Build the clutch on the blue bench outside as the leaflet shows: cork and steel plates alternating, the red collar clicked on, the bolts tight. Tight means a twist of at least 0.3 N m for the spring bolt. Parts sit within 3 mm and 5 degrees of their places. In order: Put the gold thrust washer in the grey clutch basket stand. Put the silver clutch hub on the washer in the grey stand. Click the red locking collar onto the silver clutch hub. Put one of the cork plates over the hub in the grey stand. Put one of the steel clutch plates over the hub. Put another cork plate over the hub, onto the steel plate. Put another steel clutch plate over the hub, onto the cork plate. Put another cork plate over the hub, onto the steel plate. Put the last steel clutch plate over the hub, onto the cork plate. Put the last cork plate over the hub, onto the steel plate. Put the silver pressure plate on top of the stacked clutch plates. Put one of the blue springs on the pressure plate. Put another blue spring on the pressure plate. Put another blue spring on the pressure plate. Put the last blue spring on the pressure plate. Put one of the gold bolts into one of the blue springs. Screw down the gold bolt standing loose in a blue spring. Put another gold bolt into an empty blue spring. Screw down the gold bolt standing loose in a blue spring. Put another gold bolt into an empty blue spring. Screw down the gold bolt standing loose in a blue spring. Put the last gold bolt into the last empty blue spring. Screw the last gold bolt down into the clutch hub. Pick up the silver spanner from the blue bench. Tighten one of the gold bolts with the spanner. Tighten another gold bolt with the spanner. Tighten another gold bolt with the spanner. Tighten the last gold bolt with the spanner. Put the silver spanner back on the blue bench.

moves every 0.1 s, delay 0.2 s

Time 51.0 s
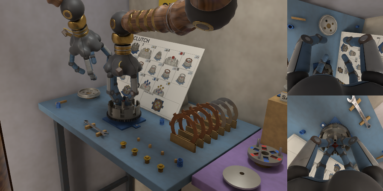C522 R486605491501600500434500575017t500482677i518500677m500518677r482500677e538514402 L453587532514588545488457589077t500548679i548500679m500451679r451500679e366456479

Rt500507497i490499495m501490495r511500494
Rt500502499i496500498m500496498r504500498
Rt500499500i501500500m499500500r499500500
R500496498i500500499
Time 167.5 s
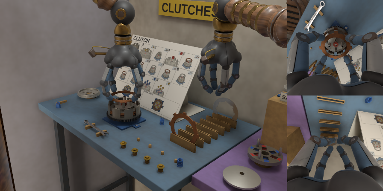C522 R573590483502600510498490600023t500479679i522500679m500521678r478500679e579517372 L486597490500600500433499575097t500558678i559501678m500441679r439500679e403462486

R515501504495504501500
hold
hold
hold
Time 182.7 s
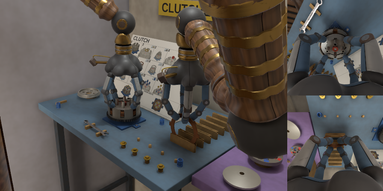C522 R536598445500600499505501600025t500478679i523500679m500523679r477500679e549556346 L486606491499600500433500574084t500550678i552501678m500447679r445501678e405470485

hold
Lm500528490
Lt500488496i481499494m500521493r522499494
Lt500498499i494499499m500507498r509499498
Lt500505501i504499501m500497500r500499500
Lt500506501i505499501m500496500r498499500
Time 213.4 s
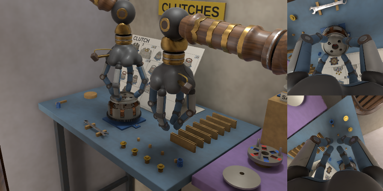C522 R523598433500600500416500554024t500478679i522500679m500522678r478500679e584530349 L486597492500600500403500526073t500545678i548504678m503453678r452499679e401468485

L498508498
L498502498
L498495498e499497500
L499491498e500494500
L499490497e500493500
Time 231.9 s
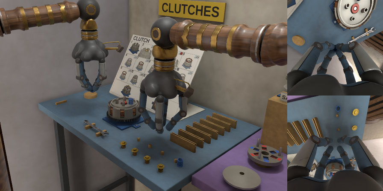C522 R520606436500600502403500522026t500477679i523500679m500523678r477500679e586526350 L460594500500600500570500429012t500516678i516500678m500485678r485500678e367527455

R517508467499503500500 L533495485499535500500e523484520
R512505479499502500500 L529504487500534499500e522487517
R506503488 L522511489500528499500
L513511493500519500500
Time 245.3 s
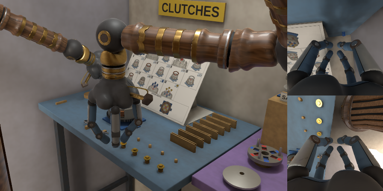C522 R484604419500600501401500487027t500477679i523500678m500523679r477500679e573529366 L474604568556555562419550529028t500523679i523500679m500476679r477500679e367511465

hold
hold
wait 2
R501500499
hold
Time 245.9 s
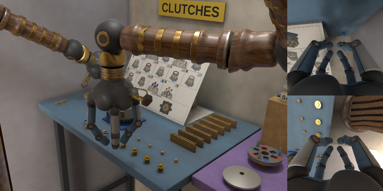C522 R484604419500600500401500487027t500477679i523500678m500523679r477500679e573529366 L474604568556555562419550529028t500523679i523500679m500476679r477500679e367511465

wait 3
Le503508496
hold
Le503513493
hold
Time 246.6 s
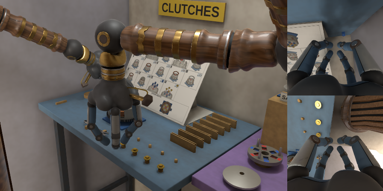C522 R484604419500600500401500487027t500477679i523500678m500523679r477500679e573529366 L474605568556555562419550529028t500523679i523500679m500476679r477500679e366513464

Le503514492
hold
Le504514492
Le505516490
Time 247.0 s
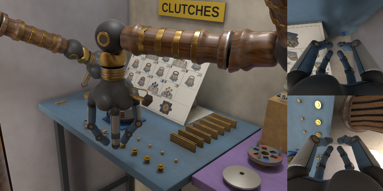C522 R484604419500600500401500487027t500477679i523500678m500523679r477500679e573529366 L474605568556555562419550529028t500523679i523500679m500476679r477500679e366518460

Le505516490
Le505515491
Le506516491
Le508516490
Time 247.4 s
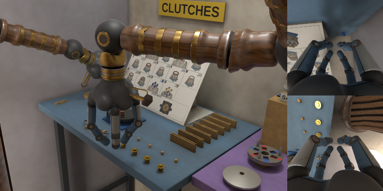C522 R484604419500600500401500487027t500477679i523500678m500523679r477500679e573529366 L474605568556555561419550529028t500523679i523500679m500476679r477500679e366525456

Le509517488
Le511518487
Le512519487
Li501500500e512518487
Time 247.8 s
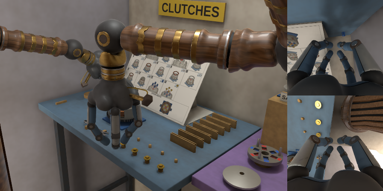C522 R484604419500600500401500487027t500477679i523500678m500523679r477500679e573529366 L474604568556555561419550529028t500523679i523500679m500476679r477500679e369533450

L496496496
L491493494
L484491493497499502500
L481492491493499505500
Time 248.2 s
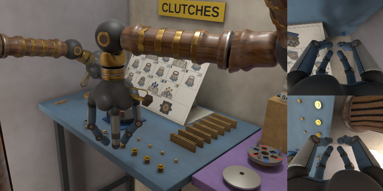C522 R484604419500600500401500487027t500477679i523500678m500523679r477500679e573529366 L472603568556555562419550529028t500523679i523500679m500476679r477500679e369538444

L482495493490498507500
L487500495487498509500
L490502497486498510500
L490502498486498510500
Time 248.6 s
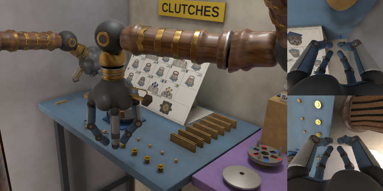C522 R484604419500600501401500487027t500477679i523500678m500523679r477500679e573529366 L464603565549569554413545520028t500523679i524500679m500476679r477500679e365534447

L489502497486498509500
L490501496487499509500
L489502496487499509500
L490502497487498509500
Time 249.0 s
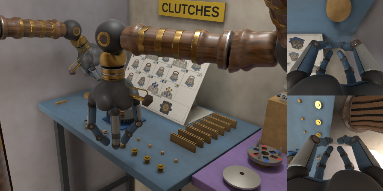C522 R484604419500600500401500487027t500477679i523500678m500523679r477500679e573529366 L459605564536584540407536510028t500523679i524500679m500476679r477500679e367526456

L493500498490498507500
L496499498494499505500
L496500498495500504500
L497500498496500503500
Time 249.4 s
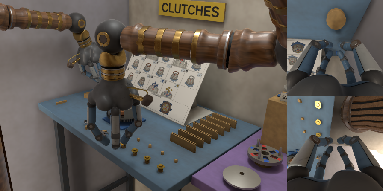C522 R484604419500600500401500487027t500477679i523500678m500523679r477500679e573529366 L455606563527592528404527503028t500523679i524500679m500476679r477500679e372520462

L498499498498500502500
L499499498499500501500
hold
hold
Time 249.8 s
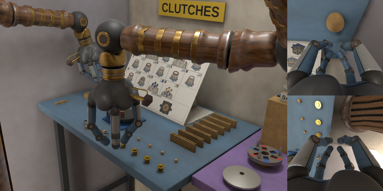C522 R484604419500600500401500487027t500477679i523500678m500523679r477500679e573529366 L454607562524594524403524502028t500523679i524500679m500476679r477500679e374518464

hold
L498498498 B500500499
L494498498500499500500 B501500497
L489499497500498500500 B502500494
L485499497500498500500 B502501491
L481499496500498500500 B502501489
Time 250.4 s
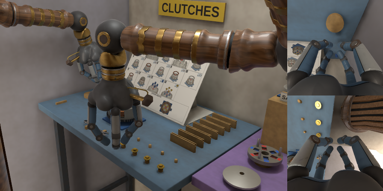C522 R484604419500600501401500488027t500477679i523500678m500523679r477500679e574529365 L453606562524594524403524502028t500523679i524500679m500476679r477500679e374518464

L477498495500497500500 B503501487
L473498495500497500500 B504500485
L471498495500497500500e483501492 B504500482
L468499494500496500500e480501491 B504501481
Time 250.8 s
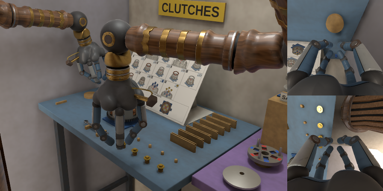C522 R488604418500600500400500491027t500477679i523500678m500523679r477500679e576529361 L453606562524594524403524501028t500523679i524500679m500476679r477500679e372520464

L466499493500496501500e480502489 B505501479
L463499493500496501500e479503487 B506501478
L462499494500496500500e479503486 B505501478
L461499494500495500500e478503486 B505501478
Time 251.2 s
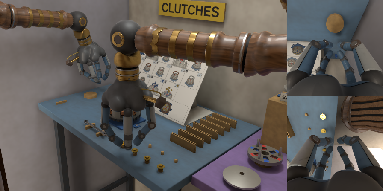C522 R494604417500600500400500497027t500477679i523500678m500523679r477500679e579529355 L454606562523594524403524502028t500523679i524500679m500476679r477500679e371521466

L460499493500495500500e478503485 B505501477
L461498493500496500500e479503485 B506501476
L462498493500496500500e480502486 B506501477
L463499494500496500500 B505501478
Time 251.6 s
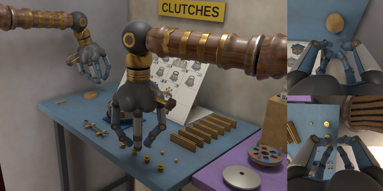C522 R502604416500600500400500504027t500477679i523500678m500523679r477500679e581529347 L453607562524594525403524502028t500523679i524500679m500476679r477500679e370523466

L464500494499496500500 B505501479
L466499494499496500500 B505501480
L469498494500496500500 B504501482
L473499495500497501500 B503501483
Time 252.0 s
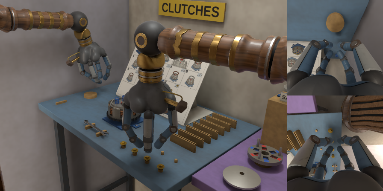C522 R509604414500600500401500511027t500477679i523500678m500523679r477500679e583529341 L454607562524594524403524502028t500523679i524500679m500476679r477500679e371524466

L476499495500497501500 B503500485
L479498496500497500500e490498494 B503500488
L483499497 B503500490
L488498498500499500500 B502501492
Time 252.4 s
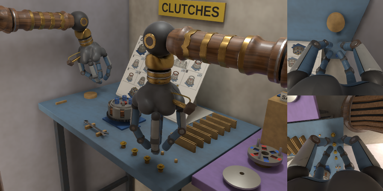C522 R513604412500600500401500516027t500477679i523500678m500523679r477500679e585529335 L454607562524594524403524502028t500523679i524500679m500476679r477500679e371525465

L492499498 B501501495
hold
hold
L500498498
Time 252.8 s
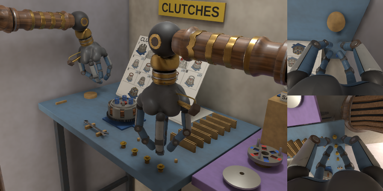C522 R515604412500600500402500518027t500477679i523500678m500523679r477500679e585528334 L454607562524594524403524502028t500523679i524500679m500476679r477500679e372524466

hold
hold
hold
L503500504
L507501510
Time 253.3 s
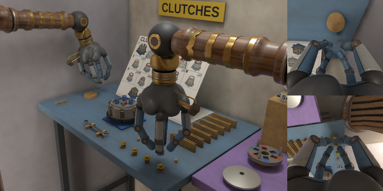C522 R515604412500600500402500518027t500477679i523500678m500523679r477500679e585528334 L454607562524594524403524502028t500523679i524500679m500476679r477500679e371524466

L513503520
L519505530
L524505535
L528504535501500500500e544488531
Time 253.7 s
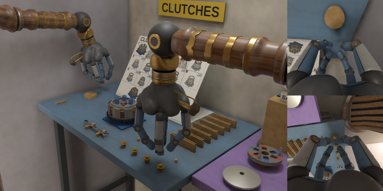C522 R515604411500600500402500518027t500477679i523500678m500523679r477500679e585528334 L458608569524594524403524502028t500523679i524500679m500476679r477500679e381523473

L527502531e543487528
L526500526e542489523
L525500523e544490520
L524500522e545489517
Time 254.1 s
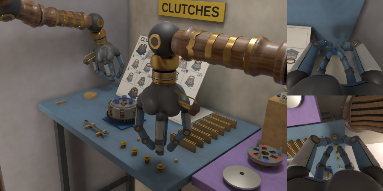C522 R515604412500600500402500518027t500477679i523500678m500523679r477500679e585529334 L472611585524594523403524502028t500523679i524500679m500476679r477500679e398518484

L519500517
L512499511
L505498504
hold
